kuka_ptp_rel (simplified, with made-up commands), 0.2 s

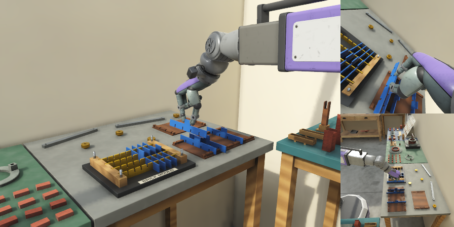R joints 3 86 92 8 -50 -15, 728 -4 97, 0 -2 -100, 99 15 -1, 4, tips 15 28 122, 16 62 122, 7 32 70, -8 28 64, -17 31 57. Torso joints 697. Base. Camera 70 438 337, 83 -49 -27, -51 -86 -1

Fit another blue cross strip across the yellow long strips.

PTP_REL {A1 -4.82, A2 -0.10, A3 -7.0, A4 -6.16, A5 1.20, A6 6.54}
GRIP(0.0)
SET_thumb({thumb_x -0.7, thumb_y -2.3, thumb_z 1.9})
SET_index({index_x -1.0, index_y 2.3, index_z 1.1})
